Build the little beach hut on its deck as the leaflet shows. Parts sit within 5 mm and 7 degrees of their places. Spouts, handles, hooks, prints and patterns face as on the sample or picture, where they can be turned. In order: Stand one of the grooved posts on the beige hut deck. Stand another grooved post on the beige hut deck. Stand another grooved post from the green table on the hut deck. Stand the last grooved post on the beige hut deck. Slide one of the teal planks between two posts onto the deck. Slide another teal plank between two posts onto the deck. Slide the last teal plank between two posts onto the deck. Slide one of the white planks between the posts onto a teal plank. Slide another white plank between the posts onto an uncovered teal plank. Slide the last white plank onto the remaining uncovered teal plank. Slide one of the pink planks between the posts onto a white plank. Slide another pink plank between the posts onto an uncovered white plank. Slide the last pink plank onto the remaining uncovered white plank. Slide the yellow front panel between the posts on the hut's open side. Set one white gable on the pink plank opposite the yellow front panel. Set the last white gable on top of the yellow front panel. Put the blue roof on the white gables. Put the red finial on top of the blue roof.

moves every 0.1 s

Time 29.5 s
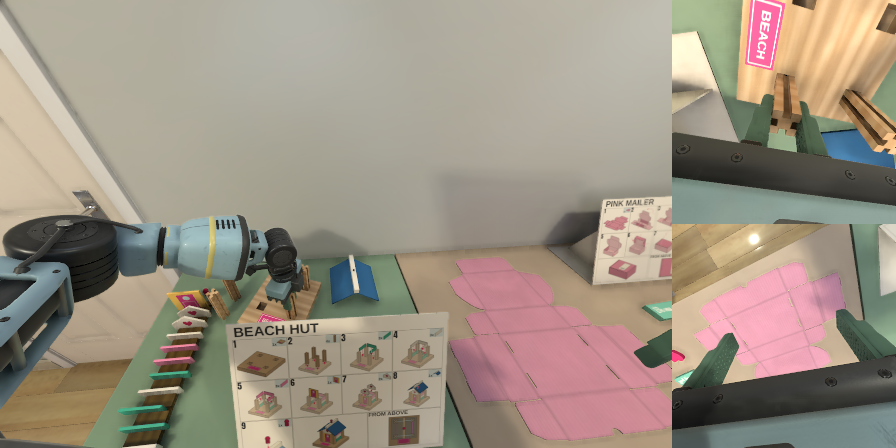C538 R622586281501600500400501509110e644561213 L467645340499600500529500596024e407558304 E505538

hold
hold
hold
hold
L500500500500500500521
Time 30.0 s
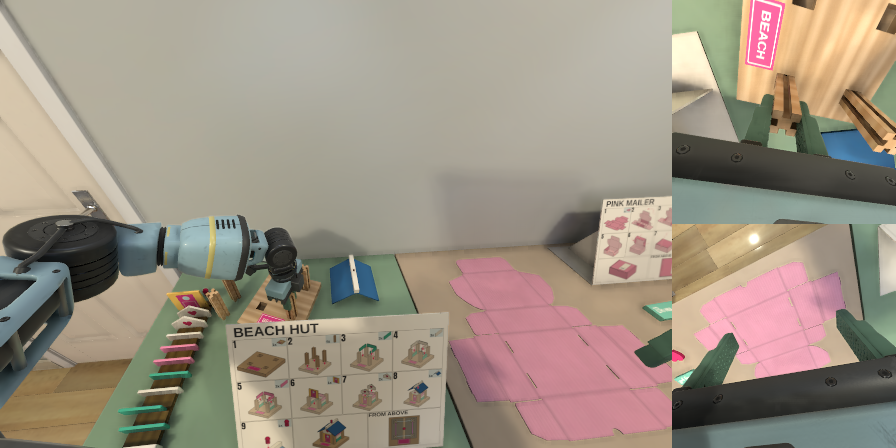C538 R622586281501600500400501509110e644561213 L467645340499600500529500596024e407558304 E505538

hold
hold
hold
L500498500
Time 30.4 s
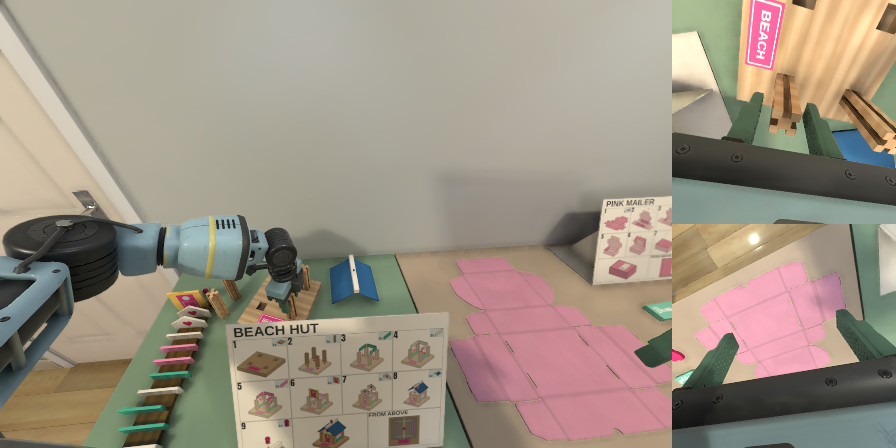C538 R622586281501600500400501509110e644561213 L467645340499600500529500596045e407558304 E505538

L500492500
L500483500
L501473500500498500500
L499468499500494500503
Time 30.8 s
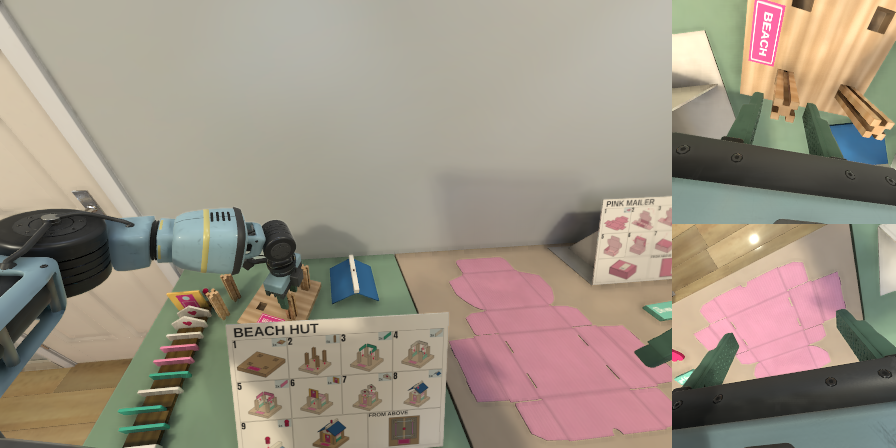C538 R622586281501600500400501509110e644561213 L467637340499600500527500596045e406554303 E505538

L495469500500488500500
L488475501500483500500e488484495
L478485501500482500500e482488492
L469493502500481499500e477494489
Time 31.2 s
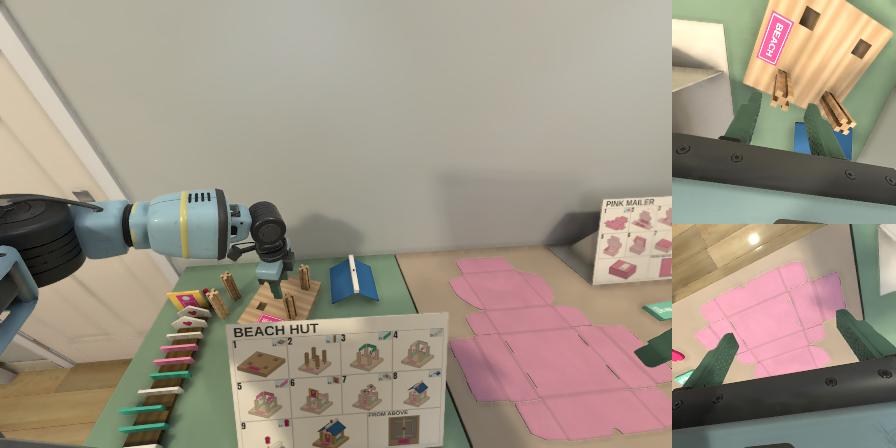C538 R622586281501600500400501509110e644561213 L462626341499600500505500600048e400548301 E505538

L465497502499481499500
L464497503500482500500
L464498502500482500500
L464498502500482500500
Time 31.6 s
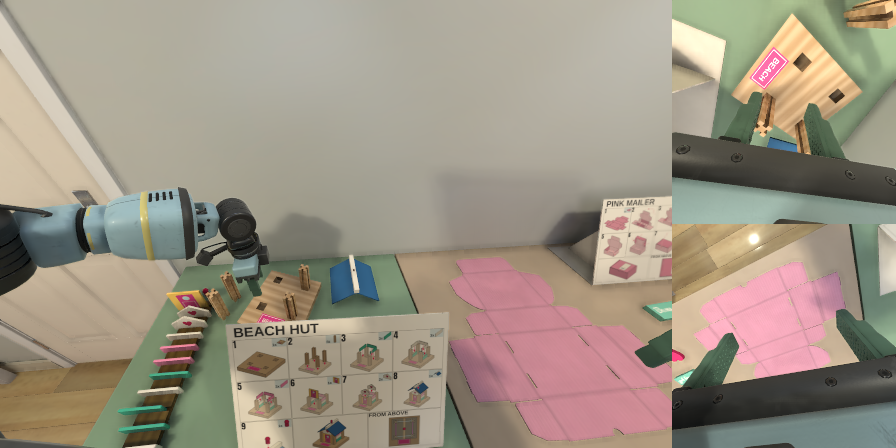C538 R622586281501600500400501509110e644561213 L446625342500600500477500597048e389548294 E505538

L464497502500482500500
L464497502500482500500e481497485
L464497502500482500500e483496485
L464498502500482500500e484498485
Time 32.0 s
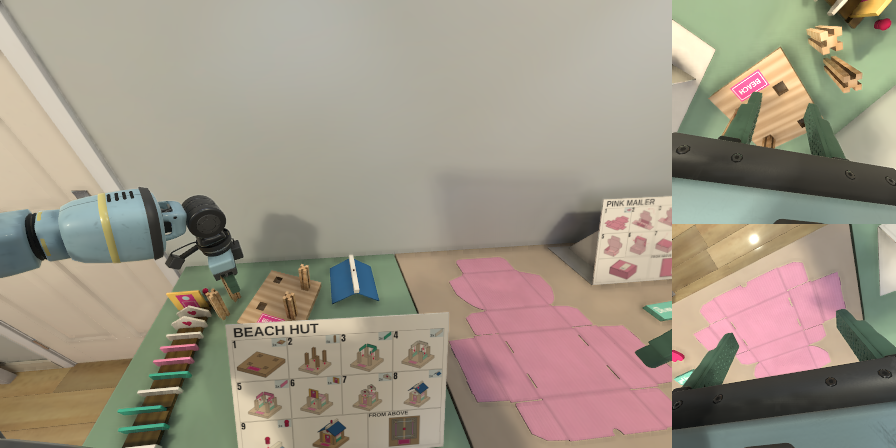C538 R622586281501600500400501509110e644561213 L430624343500600500451500587048e380547287 E505538

L464498502500482500500
L466501502500482500500
L470503502500482500500
L478510501500483500500
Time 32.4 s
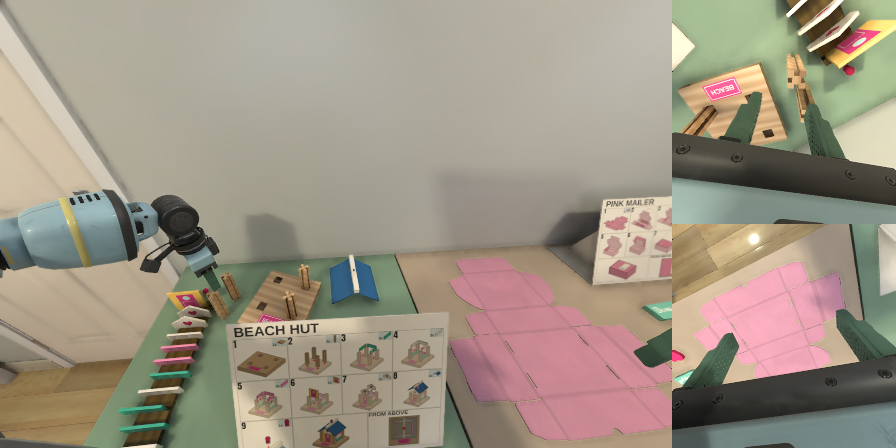C538 R622586281501600500400501509110e645561213 L416624344501600501429500570048e374548281 E505538

L488518501500484500500
L496521500500488500500
L499516500500493500500
L500510500
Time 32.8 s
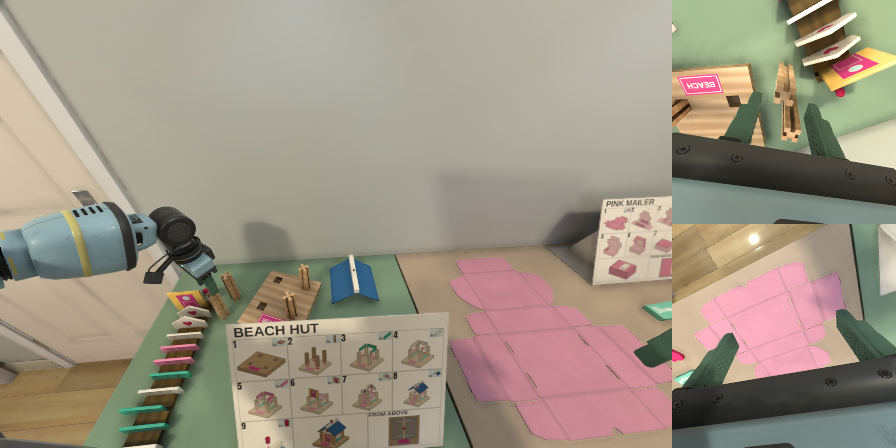C538 R622586281501600500400501509110e644561213 L412632344501600500417500556048e374551281 E505538

hold
L501501500
hold
hold
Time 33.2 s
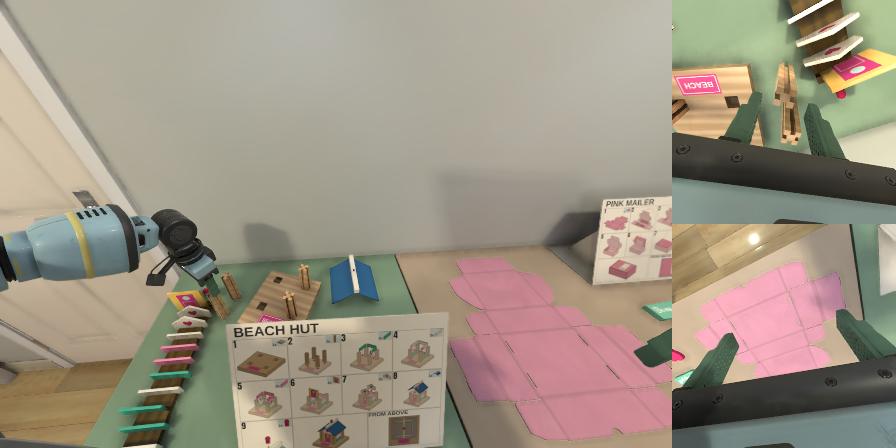C538 R622586281501600500400501509110e644561213 L412633344501600501417500556048e374551281 E505538

L500504500
L500508501499500501500
L500514501e506502507
L500519501
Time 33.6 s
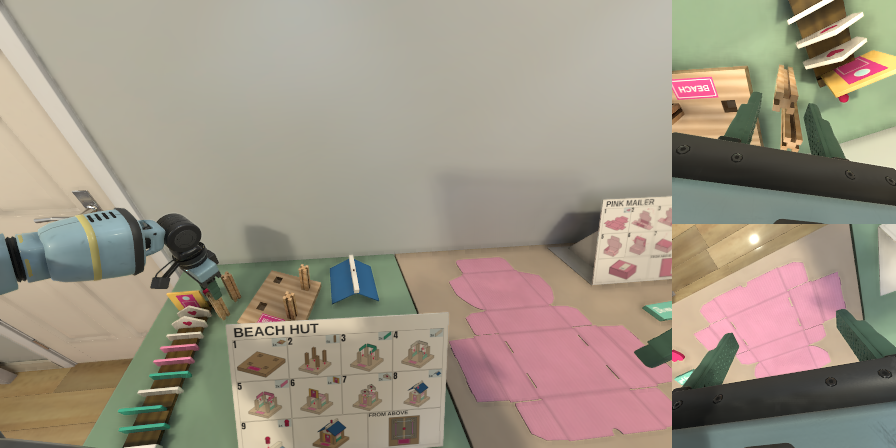C538 R622586281501600500400501509110e644560213 L412637344500600500417500556048e375552283 E505538

L500521501
L500520500
L500515500
L500510500
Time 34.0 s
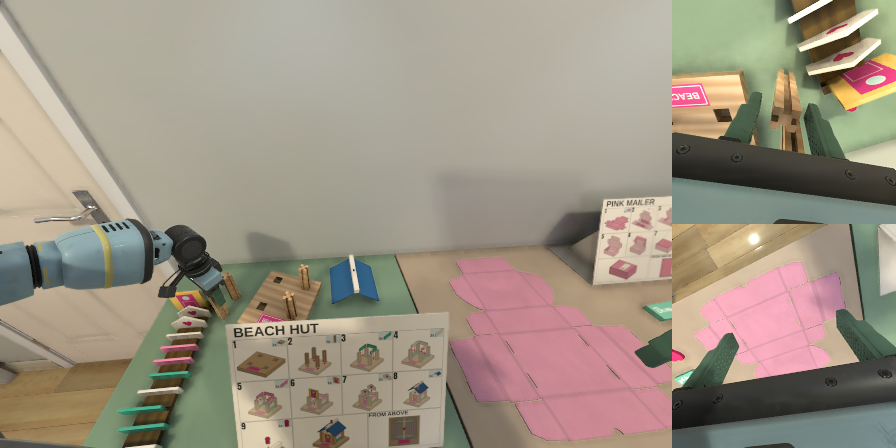C538 R622586281501600500400501509110e644561213 L413645344500600500417500556048e377555284 E505538

L499505500
hold
hold
L501500500500500500460
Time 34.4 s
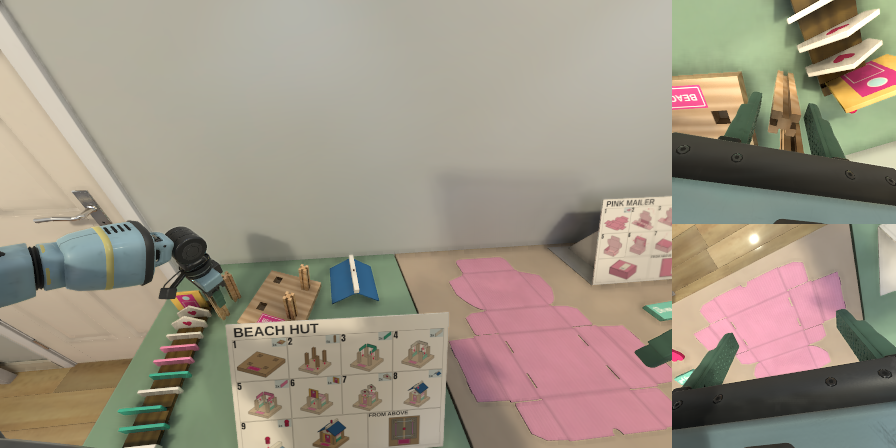C538 R622586281501600500400501509110e644561213 L412646344500600500417500556048e377556284 E505538

L501500500500500500460
L500500500500500500460
L500500500500500500468
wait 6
L499500500
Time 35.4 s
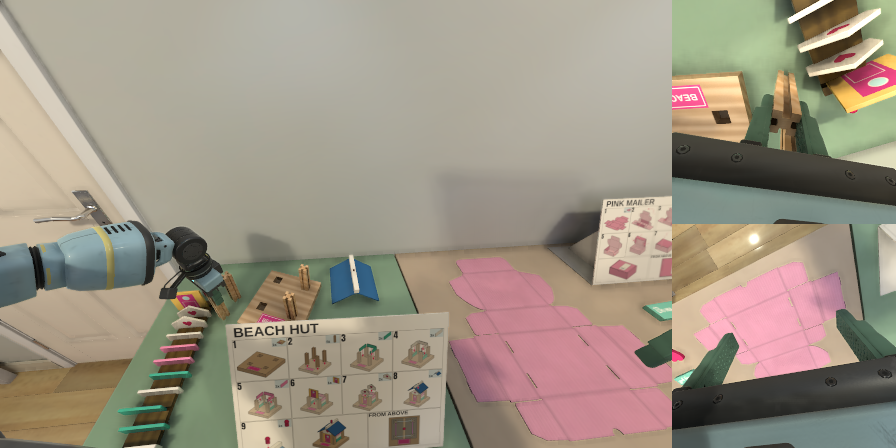C538 R622586281501600500400501509110e644561213 L413646344500600500417500556024e377556285 E505538

hold
L499500500
hold
hold
L500494500500499500500
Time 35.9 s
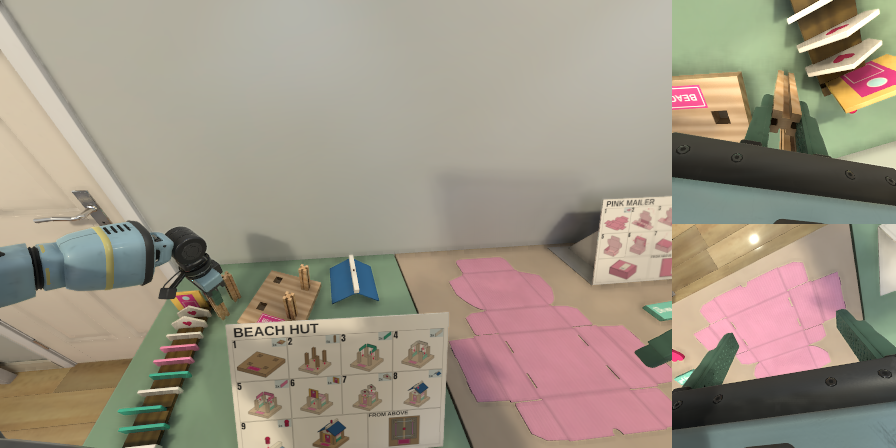C538 R622586281501600500400501509110e644561213 L412646344500600500417500556024e377556284 E505538

L501487500500498500500
L506477501500495500500
L515471502500493500500
L531474504500492500500e511487511
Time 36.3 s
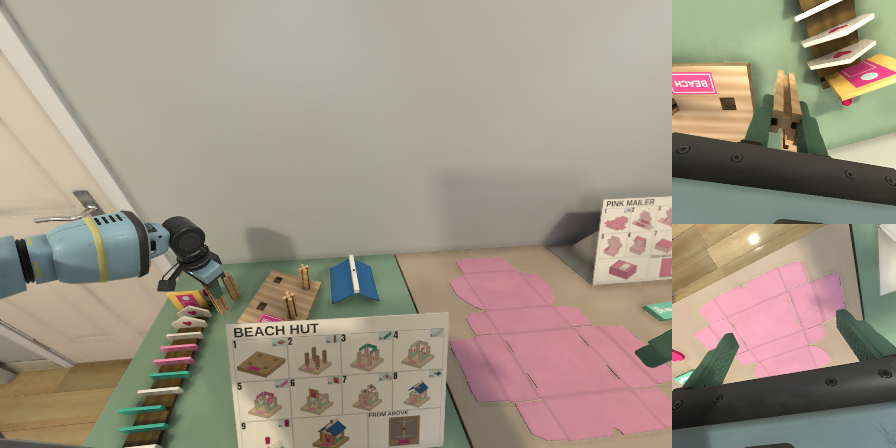C538 R622586281501600500400501509110e645561213 L415637344500600500413500550024e377553284 E505538

L545481506499491500500e521490520
L551485507499491500500e526493523
L549489506500491500500e526496521
L536502505500491500500
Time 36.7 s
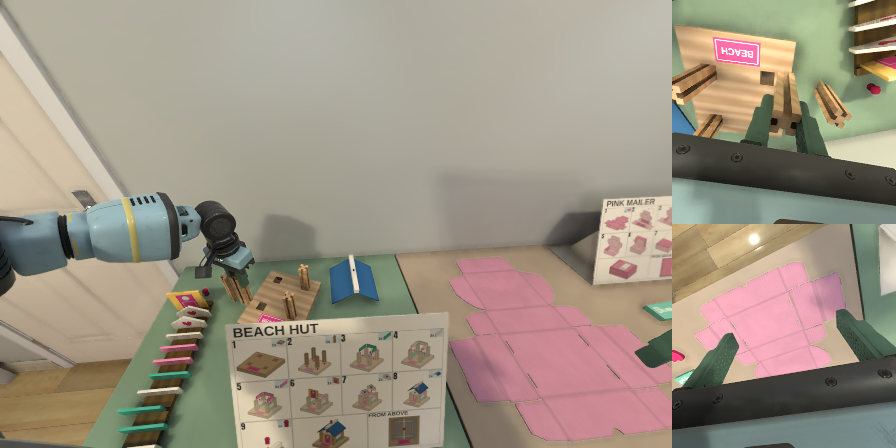C538 R622586281501600500400501509110e644560213 L436630347499600500407500537024e387549293 E505538

L521519503500492500500
L509522501500494499500
L503515501
L500508500
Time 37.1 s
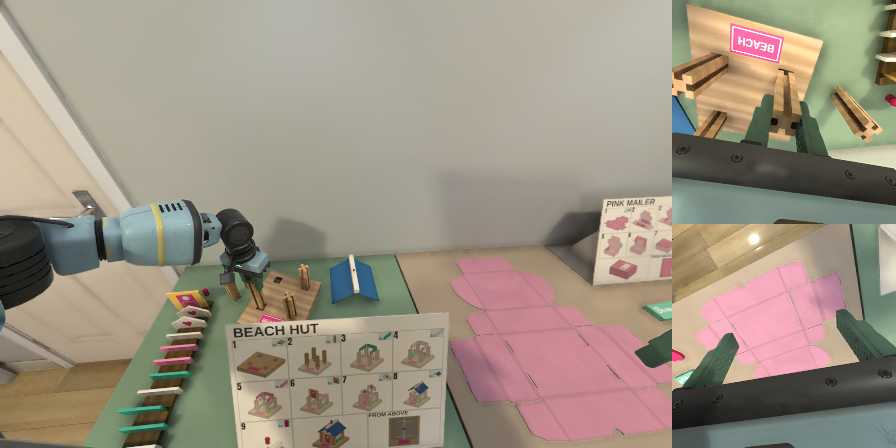C538 R622586281501600500400501509110e645561213 L442637348500600499404500529024e392553296 E505538

hold
hold
hold
L500500500500500501500
L500501501
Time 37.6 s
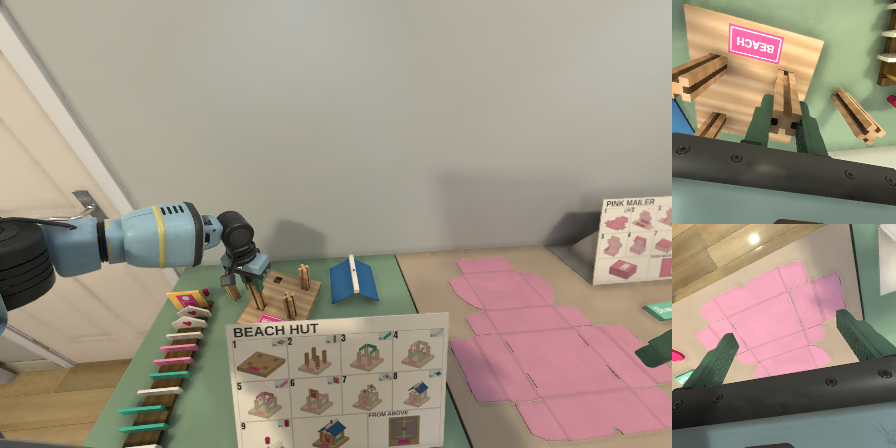C538 R622586281501600500400501509110e645561213 L442638348500600500404500529024e392554296 E505538

L500502502501500500500
L500504501
L500504500
L500505500
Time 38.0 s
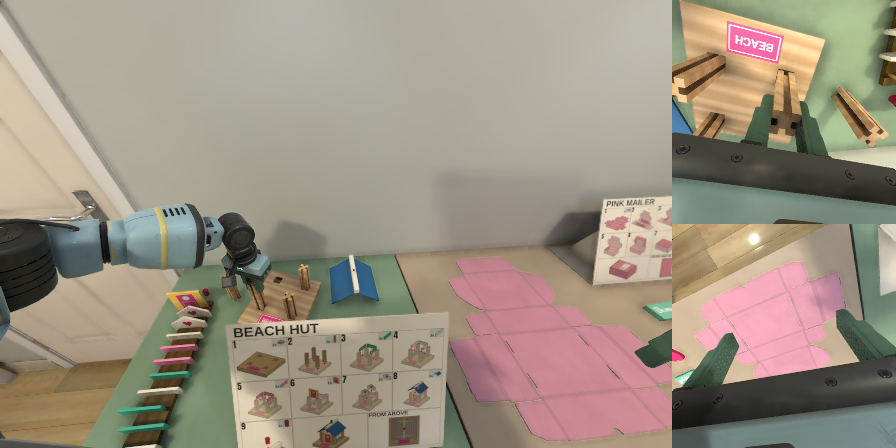C538 R622586281501600500400501509110e644561213 L442639348500600500404499529024e392555297 E505538

L500505500
L500506500
L500506500
L500507500
